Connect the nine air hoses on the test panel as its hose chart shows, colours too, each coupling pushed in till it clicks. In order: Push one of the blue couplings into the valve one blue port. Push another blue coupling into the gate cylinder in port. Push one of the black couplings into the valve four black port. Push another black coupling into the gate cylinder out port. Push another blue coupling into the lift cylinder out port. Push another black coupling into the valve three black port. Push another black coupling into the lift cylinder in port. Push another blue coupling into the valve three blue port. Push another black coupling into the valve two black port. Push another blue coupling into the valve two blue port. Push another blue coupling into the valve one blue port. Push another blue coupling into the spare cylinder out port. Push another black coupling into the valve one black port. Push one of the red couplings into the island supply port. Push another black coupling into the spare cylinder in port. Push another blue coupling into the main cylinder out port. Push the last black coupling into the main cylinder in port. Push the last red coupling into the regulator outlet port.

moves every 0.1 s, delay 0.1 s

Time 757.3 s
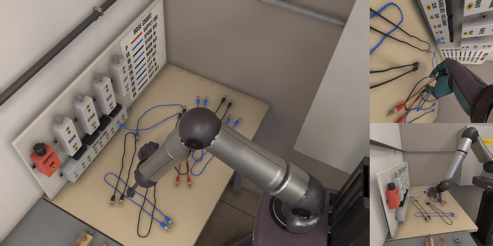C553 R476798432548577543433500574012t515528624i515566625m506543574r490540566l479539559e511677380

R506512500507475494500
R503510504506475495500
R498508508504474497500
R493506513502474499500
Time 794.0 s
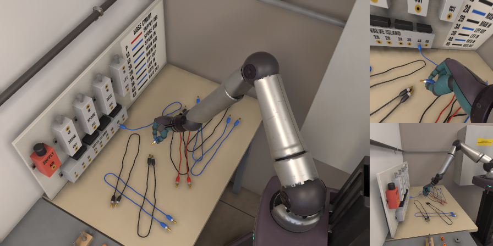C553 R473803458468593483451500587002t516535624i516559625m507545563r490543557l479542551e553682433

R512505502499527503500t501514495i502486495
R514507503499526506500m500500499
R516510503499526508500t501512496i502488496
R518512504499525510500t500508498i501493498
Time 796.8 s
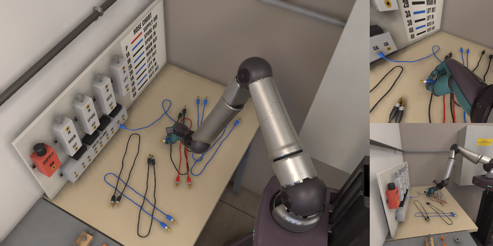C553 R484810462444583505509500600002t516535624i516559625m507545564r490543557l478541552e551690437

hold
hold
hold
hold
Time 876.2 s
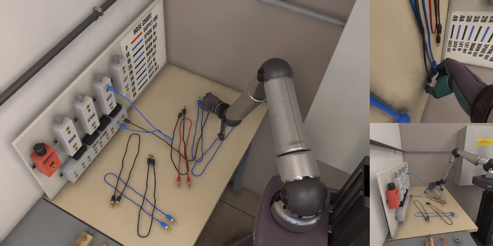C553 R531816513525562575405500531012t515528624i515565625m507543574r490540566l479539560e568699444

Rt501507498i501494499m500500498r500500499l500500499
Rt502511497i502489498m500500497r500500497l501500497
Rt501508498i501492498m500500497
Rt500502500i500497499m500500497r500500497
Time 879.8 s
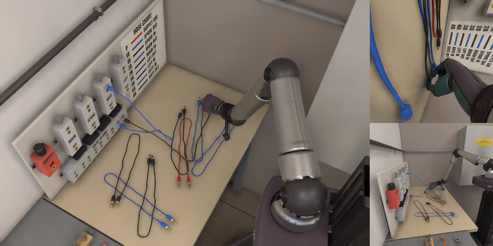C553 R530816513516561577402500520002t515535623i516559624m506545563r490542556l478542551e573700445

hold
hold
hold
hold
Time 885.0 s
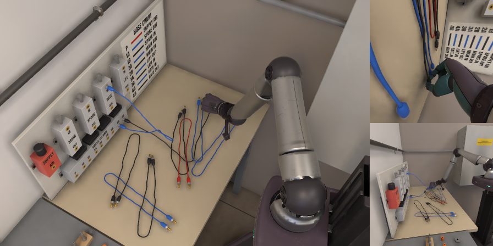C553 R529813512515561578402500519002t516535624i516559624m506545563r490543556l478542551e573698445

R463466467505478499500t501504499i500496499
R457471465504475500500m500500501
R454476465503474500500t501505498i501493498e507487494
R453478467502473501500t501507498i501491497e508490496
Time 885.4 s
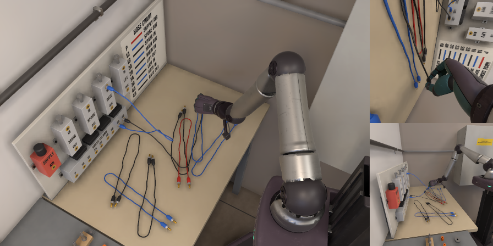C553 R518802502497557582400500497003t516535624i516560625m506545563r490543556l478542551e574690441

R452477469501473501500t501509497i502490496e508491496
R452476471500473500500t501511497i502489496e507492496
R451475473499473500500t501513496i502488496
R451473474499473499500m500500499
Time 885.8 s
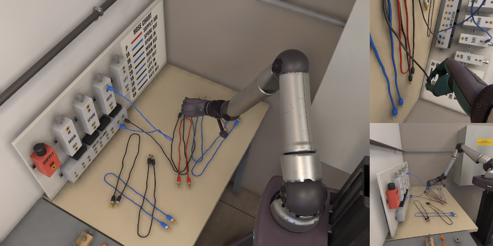C553 R502796493474556579405500469002t516535624i516559624m506545563r490543556l478542551e576687440

R450472475498473499500t501513495i502487495
R449470475498473499500i502486495
R447467475498473499500
R445465474498473498500
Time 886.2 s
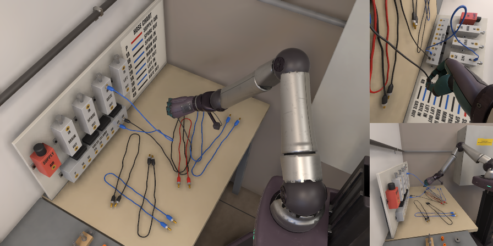C553 R485787485454558567418500443002t516535623i516559625m506545562r490543556l478542551e575684439

R443464472497473497500
R442464470497474496500t500509498i501491497r500500499
R441467467496476496500t500505499i501495499
R441471465496479495500m500500501r500500501
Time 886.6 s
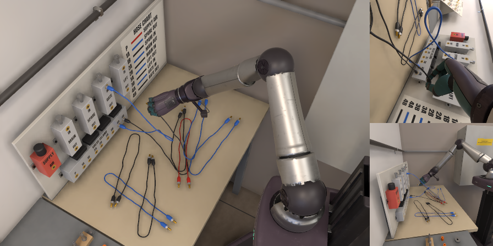C553 R467776476439561550437500423002t516535624i516559625m506545562r490543556l478542551e563679434

R442480468496483494500l501499501
R444487475497487494500m500500502
R452493486
R463497495498496497500
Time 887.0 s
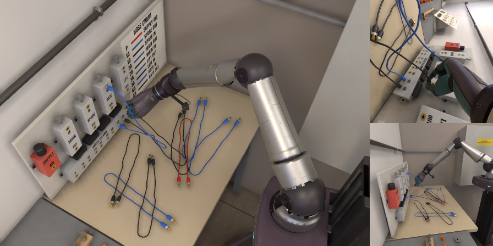C553 R449771466434566536452500412003t516534624i516559625m506545564r490543557l479541552e548679428

R478498500
hold
R496498500
hold
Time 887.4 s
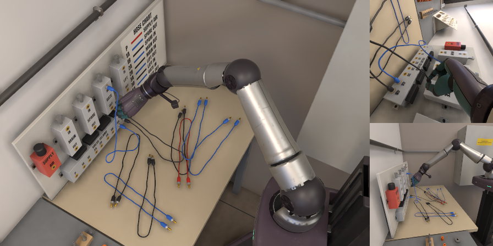C553 R441770466435568534454500411003t516534624i516559625m506545564r490543557l479541552e540683427

hold
hold
hold
hold
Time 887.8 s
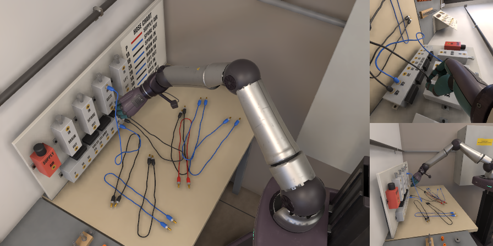C553 R441770466435568534454500411003t516534624i516559625m506545564r490543557l479541552e540683426

hold
hold
hold
hold
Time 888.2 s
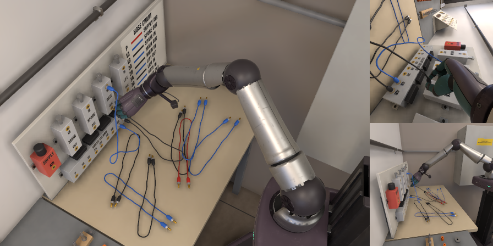C553 R441770466435568534454500411003t516534624i516559625m506545564r490543557l479541552e540683426

R498499501502507503500e507498503
R496499503503512505500
R497499502503513505500
R499499501
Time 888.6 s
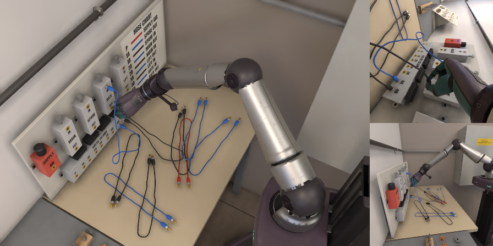C553 R440770467435565540448500415003t516534624i516559625m506545564r490543557l479541552e542682427

hold
hold
hold
hold
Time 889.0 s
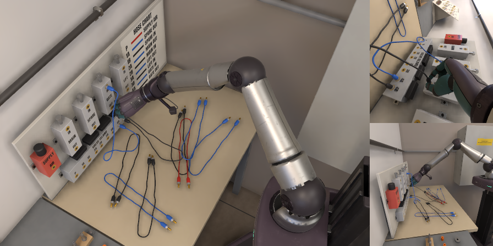C553 R440770467437564544443500418003t516534624i516559625m506545564r490543557l479541552e543681427

hold
hold
hold
hold
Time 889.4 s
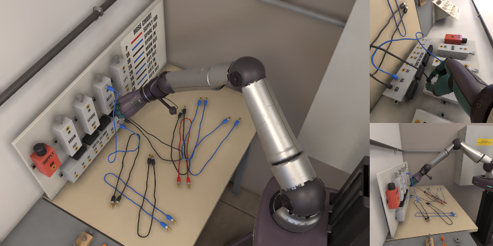C553 R440770467437564544443500418003t516534624i516559625m506545564r490543557l479541552e543681427

hold
hold
hold
hold
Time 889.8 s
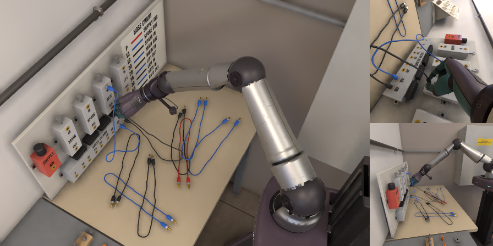C553 R440770467437564544443500418003t516534624i516559625m506545564r490543557l479541552e543681427

hold
hold
R499499499500499500500
R498499499
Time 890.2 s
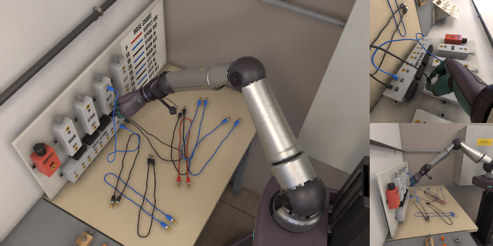C553 R440770467437564544443500418003t516534624i516559625m506545564r490543557l479541552e543681427

R497499500500499499500
R497499500
hold
Rt500508498i501492498m500500499
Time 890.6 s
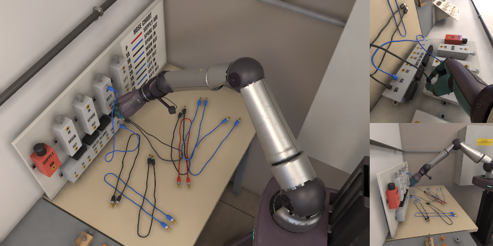C553 R439770467437564543444500417003t516534624i516559625m506545564r490543557l479541552e542682427

Rt500510497i501490497r500500499l500501499
Rt500512497i502489496
Rt500513496i502487495
Rt500515495i502486494
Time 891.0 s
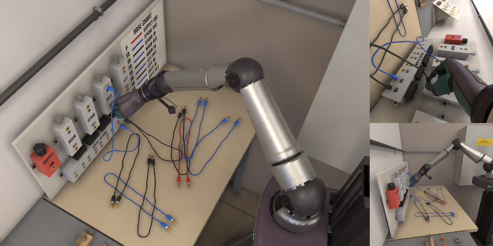C553 R439770467437564543444500417002t517535624i516558625m506545563r490543556l478542551e542682427

Ri502485494
Rt500516495
Rm500500499
hold
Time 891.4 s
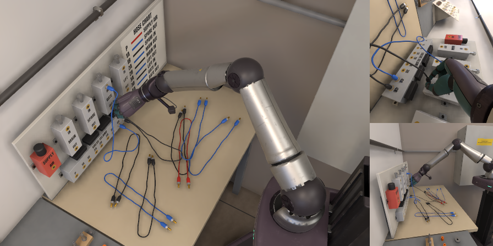C553 R439770467437564543444500417002t517535624i516558625m506545563r490543556l478542551e542682427

hold
hold
hold
hold
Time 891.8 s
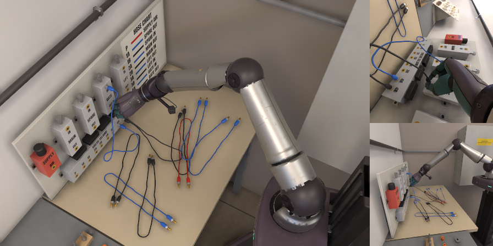C553 R439770467437564543444500417002t517535624i516558625m506545562r490543556l478542551e542682427

hold
hold
hold
hold
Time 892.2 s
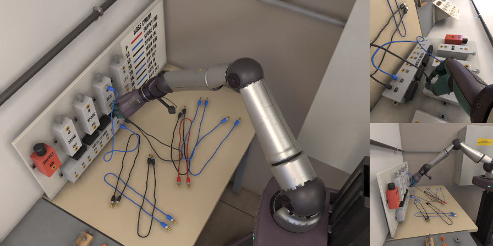C553 R439770467437564543444500417002t517535624i516558625m506545562r490543556l478542551e542682427

hold
hold
hold
hold
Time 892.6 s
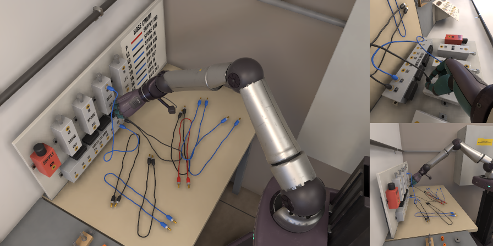C553 R439770467437564543444500417002t517535624i516558625m506545562r490543556l478542551e542682427

hold
hold
hold
hold
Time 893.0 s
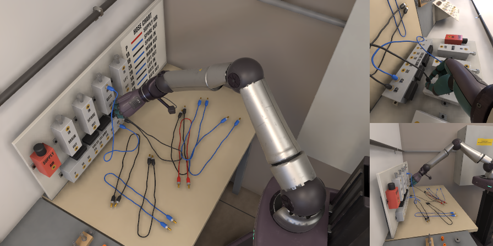C553 R439770467437564543444500417002t517535624i516558625m506545562r490543556l478542551e542682427

hold
hold
hold
hold
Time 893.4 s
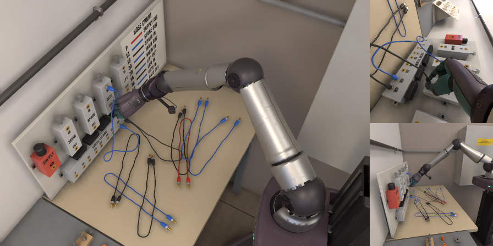C553 R439770467437564543444500417002t517535624i516558625m506545562r490543556l478542551e542682427

hold
hold
hold
hold
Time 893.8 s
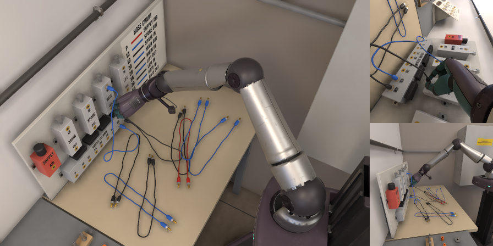C553 R439770467437564543444500417002t517535624i516558625m506545562r490543556l478542551e542682427

hold
hold
hold
hold
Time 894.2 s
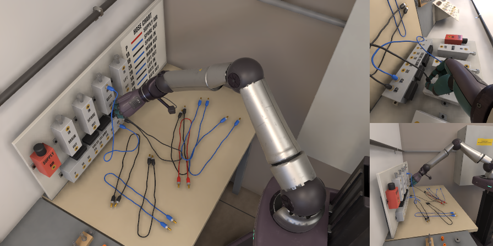C553 R439770467437564543444500417002t517535624i516558625m506545562r490543556l478542551e542682427

hold
hold
hold
hold
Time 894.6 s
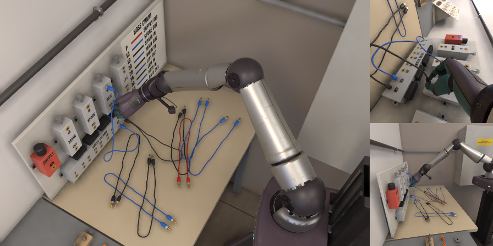C553 R439770467437564543444500417002t517535624i516558625m506545562r490543556l478542551e542682427

hold
hold
hold
hold
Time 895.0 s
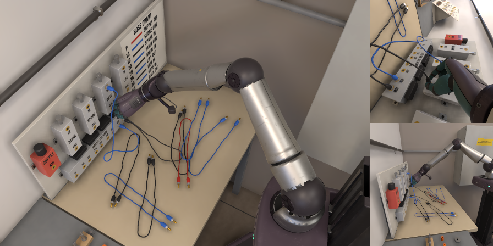C553 R439770467437564543444500417002t517535624i516558625m506545562r490543556l478542551e542682427

R502499499
R504499498
Rt500515495i502486495
Rt500512496i502489496
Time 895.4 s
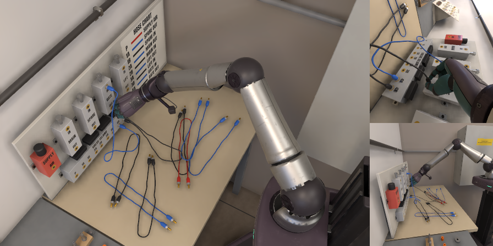C553 R439770467437564543444500417002t516535624i516558625m506545562r490543556l478542551e542682427

Rt499508497i501493498
Rt499506498i501494499m500500501
Rm500500502r500500501l500499501
hold
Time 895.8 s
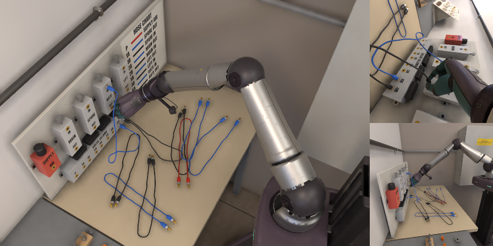C553 R440770467437564543444500417003t515535624i516559626m507545563r490543556l478542551e543681427

hold
hold
hold
hold
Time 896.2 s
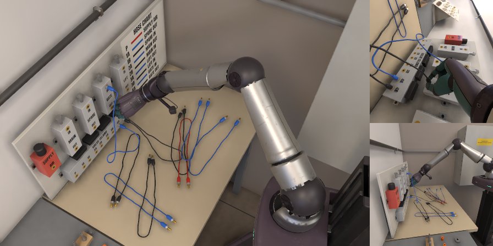C553 R440770467437564543444500417003t515535624i516559626m507545564r490543557l478541552e543681427

hold
hold
hold
hold
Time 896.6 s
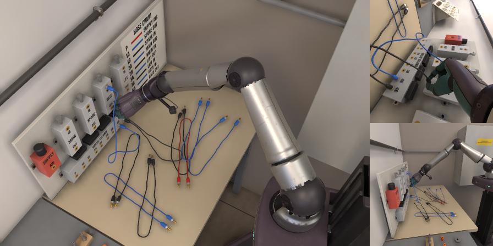C553 R440770467437564543444500417003t515535624i516559626m507545564r490543557l478541552e543681427

hold
hold
hold
hold
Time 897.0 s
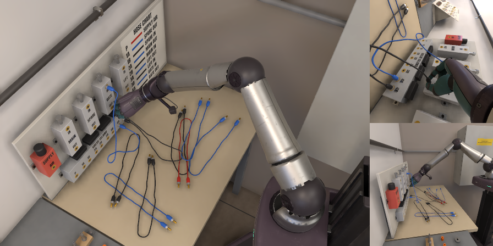C553 R440770467437564543444500417003t515535624i516559626m507545564r490543557l478541552e543681427

hold
hold
hold
hold
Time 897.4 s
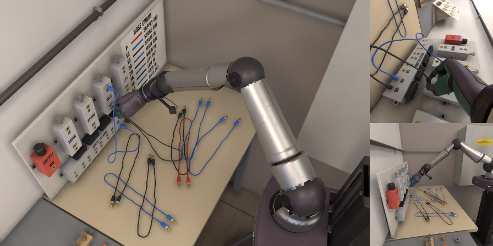C553 R440770467437564543444500417003t515535624i516559626m507545564r490543557l478541552e543681427

hold
hold
hold
hold
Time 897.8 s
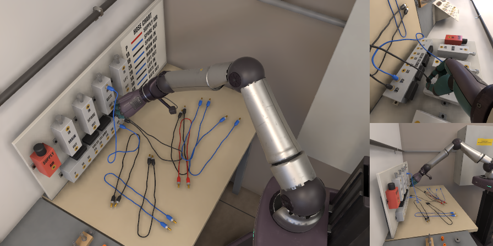C553 R440770467437564543444500417003t515535624i516559626m507545564r490543557l478541552e543681427

hold
hold
hold
hold
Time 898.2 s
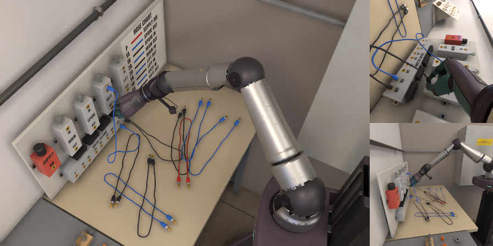C553 R440770467437564543444500417003t515535624i516559626m507545564r490543557l478541552e543681427

hold
hold
hold
hold
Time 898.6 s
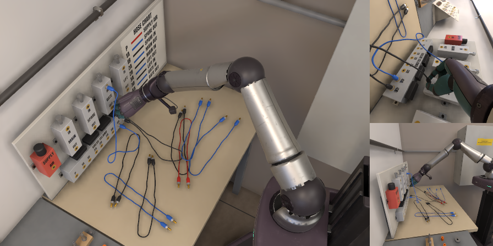C553 R440770467437564543444500417003t515535624i516559626m507545564r490543557l478541552e543681427

hold
hold
hold
hold
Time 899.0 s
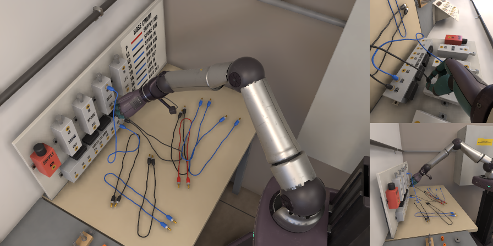C553 R440770467437564543444500417003t515535624i516559626m507545564r490543557l478541552e543681427

hold
hold
hold
hold
